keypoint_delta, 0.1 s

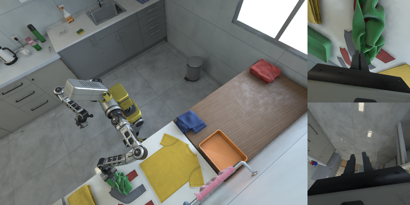R -836 1166 493, -59 79 -14, 67 39 -63, 22. L -486 1236 64, 10 89 -44, 64 28 72, 3. Base. Camera 1345, -12 86 50, 99 14 0

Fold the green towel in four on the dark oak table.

L499470501498498497504500503
